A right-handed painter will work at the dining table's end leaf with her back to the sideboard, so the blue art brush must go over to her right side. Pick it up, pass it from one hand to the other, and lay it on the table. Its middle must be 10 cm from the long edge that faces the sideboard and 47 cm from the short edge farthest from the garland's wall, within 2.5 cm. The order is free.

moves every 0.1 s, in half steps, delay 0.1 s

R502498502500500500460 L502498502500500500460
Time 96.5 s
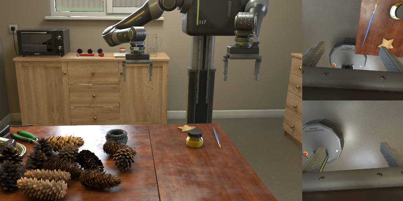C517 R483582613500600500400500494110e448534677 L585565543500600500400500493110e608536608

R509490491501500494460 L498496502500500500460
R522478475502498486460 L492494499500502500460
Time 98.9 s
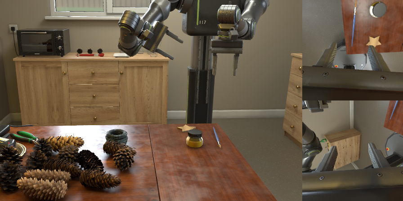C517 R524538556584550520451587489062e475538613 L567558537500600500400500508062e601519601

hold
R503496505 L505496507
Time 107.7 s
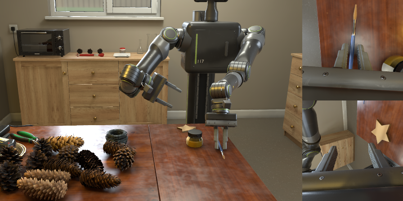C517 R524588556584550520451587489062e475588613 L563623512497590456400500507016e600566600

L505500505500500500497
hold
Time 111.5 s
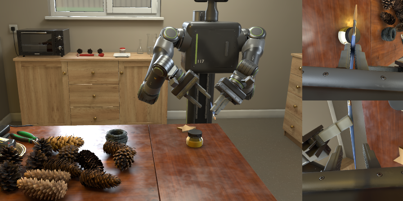C517 R552587543576564491436577507040e496594606 L558593529437570465424436509008e610590611

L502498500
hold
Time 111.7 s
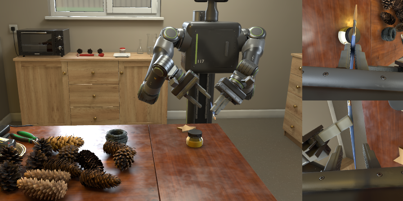C517 R552587543576564491436577507040e496594606 L558593529437570465424436509008e610590611

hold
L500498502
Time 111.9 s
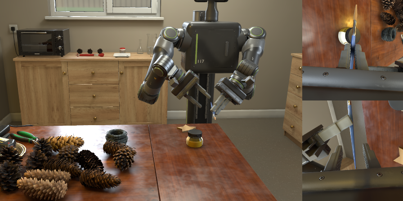C517 R552587543576564491436577507040e496594606 L558593529437570465424436509008e610590611

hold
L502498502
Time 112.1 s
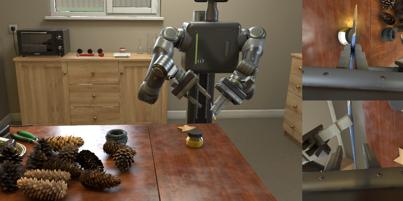C517 R552587543576564491436577507040e496594606 L558593529437570465424436509008e610590610

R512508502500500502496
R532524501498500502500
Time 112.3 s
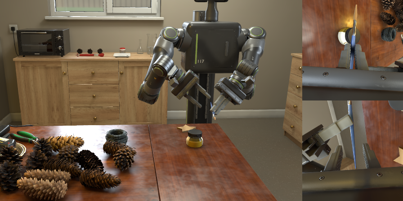C517 R553588543576564491436577507040e497595606 L558593529437570465424436509008e610590610

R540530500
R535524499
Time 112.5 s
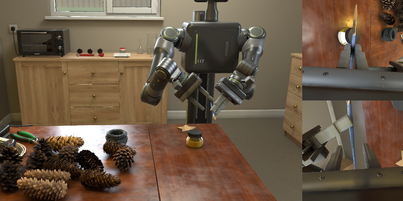C517 R557592543576564491436577506040e502597607 L558593529437570465424436509008e610590610

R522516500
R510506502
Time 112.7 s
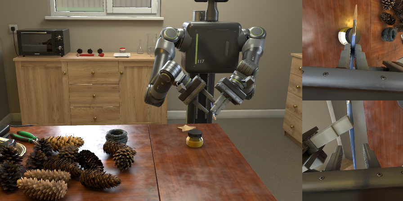C517 R560594542576564491436577506040e504598607 L558593529437570465424436509008e610590610

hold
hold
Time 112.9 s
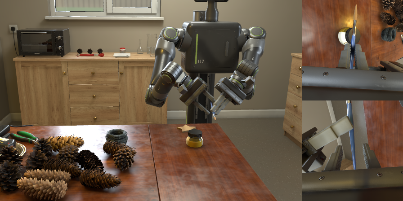C517 R560594542576564491436577506036e505598607 L558593529437570465424436509008e610590610

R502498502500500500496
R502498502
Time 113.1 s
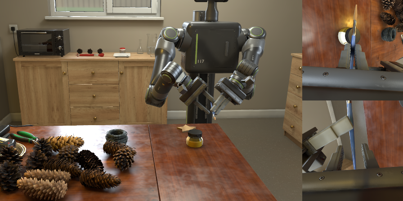C517 R560594542576564491436577506032e505598607 L558593529437570465424436509008e610590610

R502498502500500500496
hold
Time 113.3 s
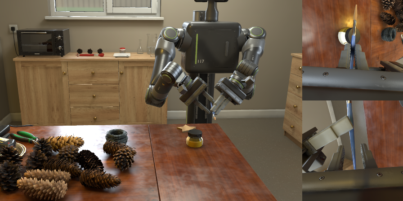C517 R560594542576564491436577506029e505598607 L558593529437570465424436509008e610590610

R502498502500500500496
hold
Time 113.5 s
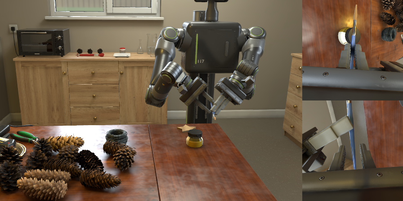C517 R560594542576564491436577506024e505598607 L558593529437570465424436509008e610590610

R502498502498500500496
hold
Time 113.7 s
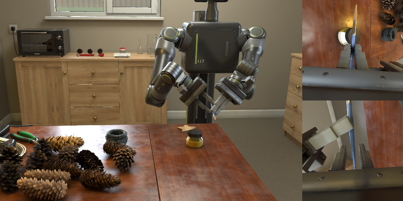C517 R560594542576564491436577506020e505599607 L558593529437570465424436509008e610590610

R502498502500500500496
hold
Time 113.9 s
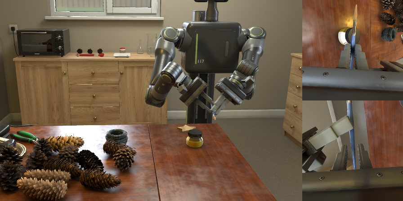C517 R560594542576564491436577506016e505599607 L558593529437570465424436509008e610590610

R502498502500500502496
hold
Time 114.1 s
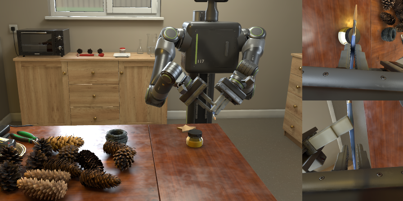C517 R560594542576564491436577506012e505598607 L558593529437570465424436509008e610590610

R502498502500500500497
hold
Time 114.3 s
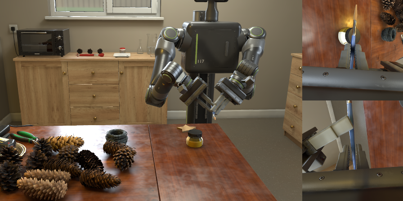C517 R560594542576564491436576506009e505598607 L558593529437570465424436509008e610590610

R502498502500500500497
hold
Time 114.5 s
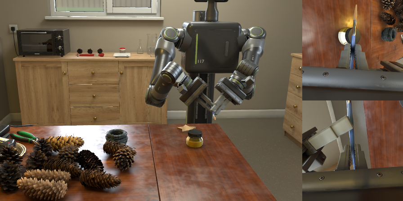C517 R560594542576564491436577506007e505598607 L558593529437570465424436509008e610590610

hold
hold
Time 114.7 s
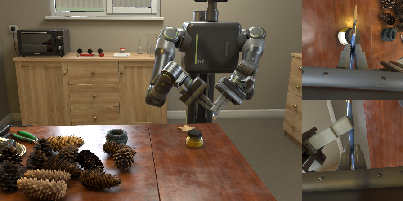C517 R560594542576564491436576506007e505598607 L558593529437570465424436509008e610590610

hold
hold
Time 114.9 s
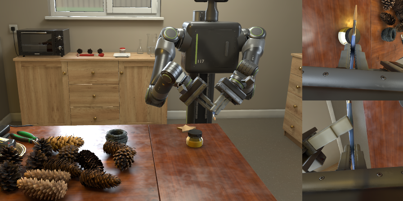C517 R560594542576564491436576506007e505598607 L558593529437570465424436509008e610590610

L502498502500500500532
hold
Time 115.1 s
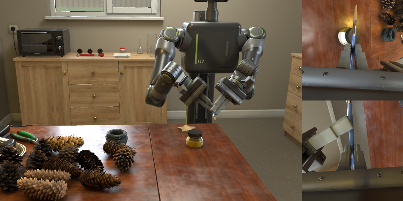C517 R560594542576564491436576506007e505598607 L558593529437570465424436509008e610590610

hold
hold
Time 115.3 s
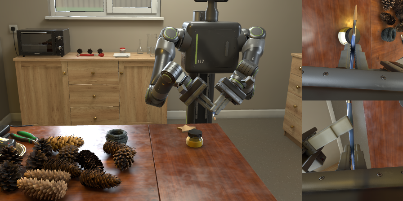C517 R560594542576564491436577506007e505598607 L558593529438570465424436509022e610590610

hold
hold
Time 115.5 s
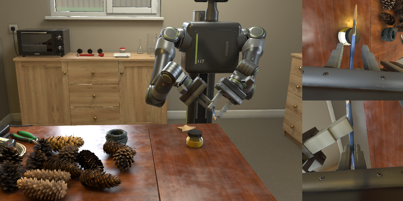C517 R560594542576564491436577506007e505598607 L558593529438570465424436509040e610590610

R494500501498498502500 L509490507
R482504497491494507500 L526476514
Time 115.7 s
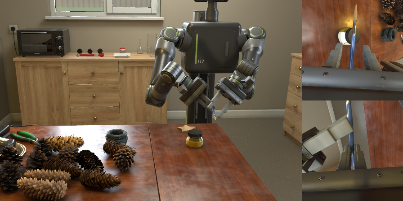C517 R560594542576565491436576505007e504598607 L558593529438570465424436509040e610590610

R466510495484490512500 L540466518500500500535
R455514493481484517500 L548462518
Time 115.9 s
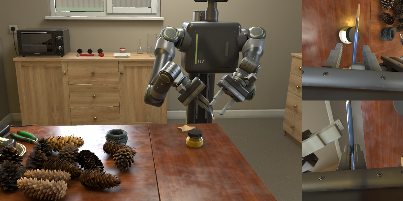C517 R556595541573567490432574498007e502598607 L562589531438570465424436509040e612591610

R445516491479482519500 L554464517
R443514491477480519500 L554466515
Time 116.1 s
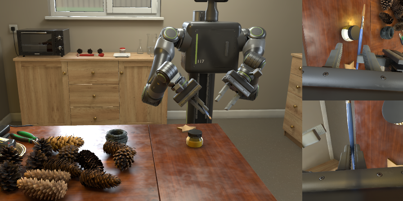C517 R550597540569571489428568487007e499596607 L568585533438570464424436508040e616591609

R440512493478478521500 L557470513
R440510495480478521500 L559470511
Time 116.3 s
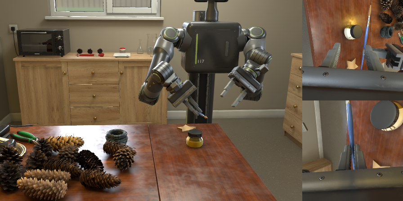C517 R543599539565576489425561476007e495595607 L574582534438570465424436508063e621591608

R440510495480478521500 L557474511
R438510496480478521500 L553478508
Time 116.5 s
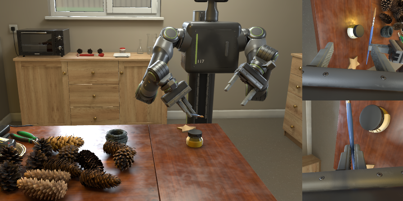C517 R536600538560579488423553465007e492593607 L581579535438570464424436508075e626591606

R438508498483476520500 L545482507
R438506498485476520500 L536486506
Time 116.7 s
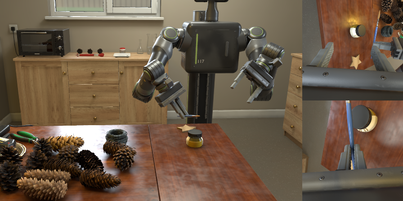C517 R529601538555583488423544454007e488592607 L586577536438570465424436508075e631591605

R436504498485476520500 L522492503
R433504501486474522500 L510496502
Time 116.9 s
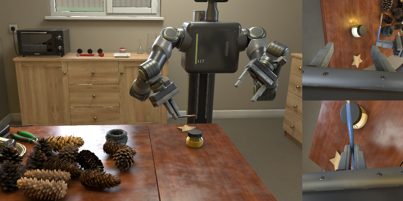C517 R523602537551585488424538447007e487591607 L588576536438570465424436508075e633590605

R433504503487474520500
R435502504487472520500
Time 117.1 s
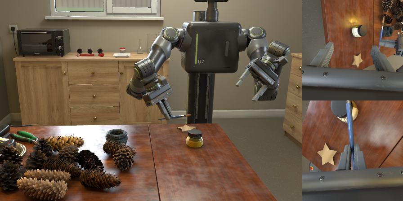C517 R514603537544589488429527435007e482588608 L589576536438570465424436508075e634590605

R432500505489472520500
R432498507491472521500
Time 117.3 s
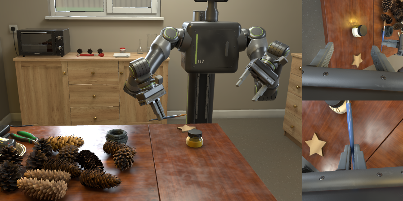C517 R506603537538592489435518427007e478586609 L588576536438570465424436509075e634590605

R432498509493472519500
R431498511493472519500
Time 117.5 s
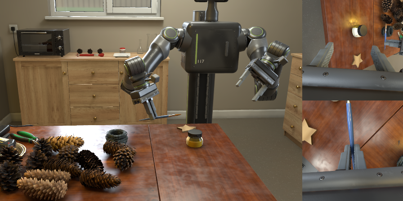C517 R498603538533594490442511419007e475584609 L589576536438570465424436509075e634590605

R431498513493470519500
R431498515495470519500
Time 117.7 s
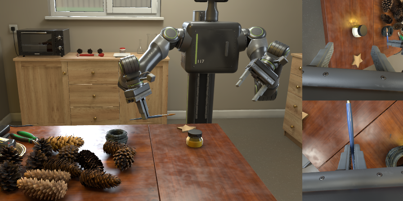C517 R490603539527596491451505413007e472582611 L588576536438570465424436508075e634590605

R431498515497470518500
R430498517497468518500
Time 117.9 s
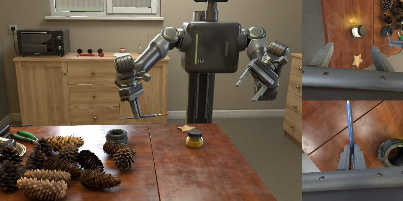C517 R482603541522597492462501408007e469580612 L588576536438570465424436509075e634590605

R430498519499468518500
R432502522499468516500
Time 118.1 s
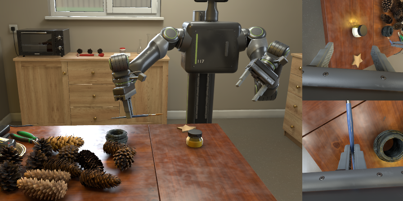C517 R474603542516599494474498403007e466578613 L588576536438570465424436508075e634590605

R431508524501468516500
R431514526503468517500
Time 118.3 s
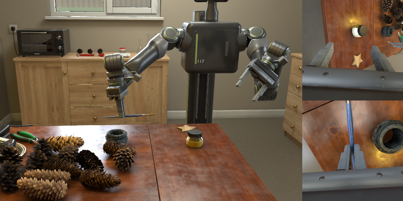C517 R466605545510599496486498401007e464577615 L588576536438570465424436509075e634590605

R437534524502472512500
R448562522502476511500
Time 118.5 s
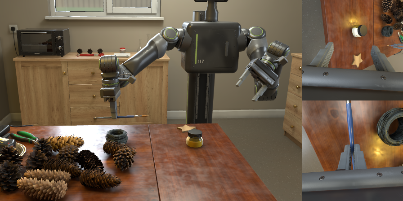C517 R460606546507600498495498400007e462576616 L588576536438570465424436508075e634590605

R465572517503482509500
R486564512
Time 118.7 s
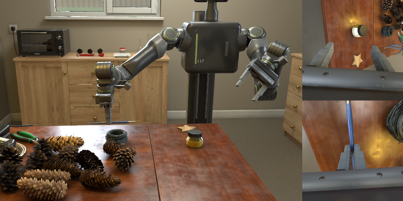C517 R455615549504600500504500400007e461578619 L588576536438570465424436509075e634590605

R497544508500498502500
R501528504
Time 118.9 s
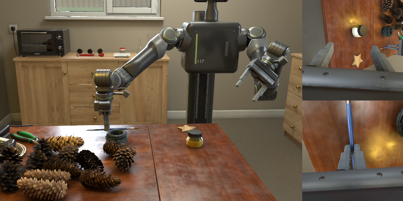C517 R453622550503600500506500400007e462582621 L588576536438570465424436508075e634590605

R504514503
hold
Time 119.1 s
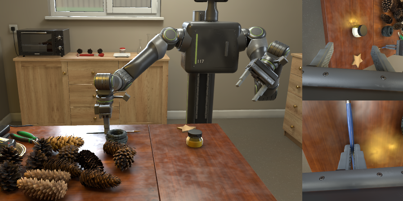C517 R454624550502600500506500400007e463583621 L589576536438570465424436508075e634590605

hold
R502498502500500500518
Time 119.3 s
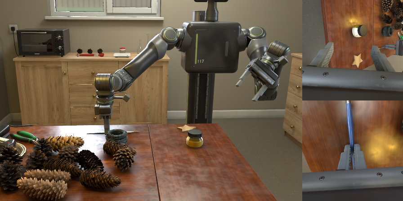C517 R454624550502600500506500400007e463583621 L589576536438570465424436508075e634590605

hold
hold
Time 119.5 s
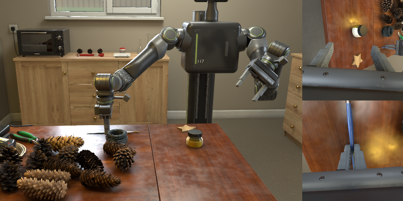C517 R454624550502600500506500400007e463583621 L589576536438570465424436508075e634590605

hold
hold
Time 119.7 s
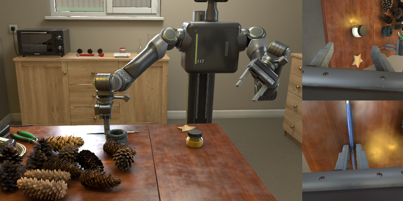C517 R454624550502600500506500400024e463583621 L589576536438570465424436508075e634590605

hold
R502494502
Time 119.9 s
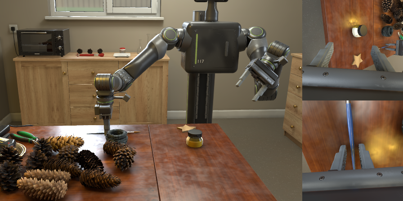C517 R454624550502600500506500400024e463583621 L588576536438570465424436508075e634590605

R500474502
R498448502498500502500
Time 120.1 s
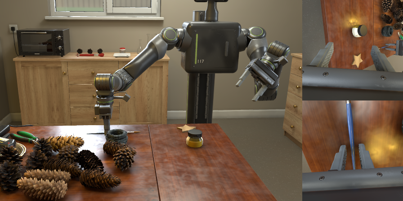C517 R454624550502600500506500400025e463583621 L588576536438570465424436508075e634590605

R496428499490500500500
R494422497484500499540
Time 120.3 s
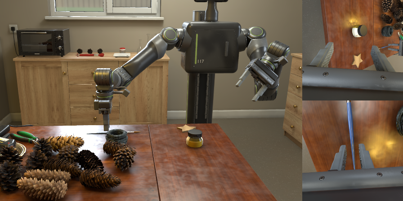C517 R453615549502600497506497400025e460579622 L588576536438570465424436508075e634590605

R488426498482500499540
R484436497482500497540
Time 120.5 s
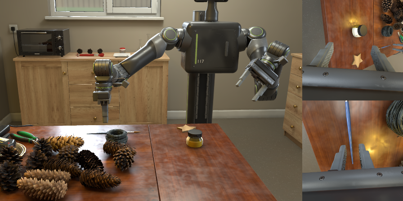C517 R452608549502600492506492401025e458577623 L588576536438570465424436509075e634590605

R486452498486500498540
R490468498492500499530
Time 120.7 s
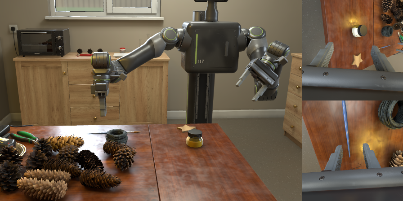C517 R450601548503599484506484401054e453571626 L588576536438570465424436509075e634590605

R496484501496500499500
hold
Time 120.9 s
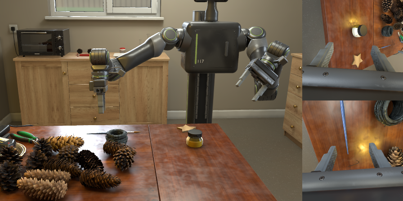C517 R449599548503598483506483402065e452570626 L589576536438570465424436508075e634590605

hold
hold
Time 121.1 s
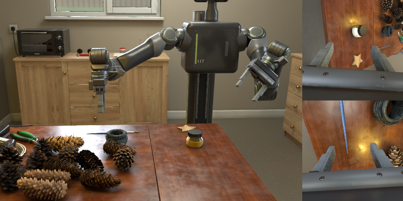C517 R449599548503598483506482402070e452570627 L589576536438570465424436508075e634590605

hold
hold
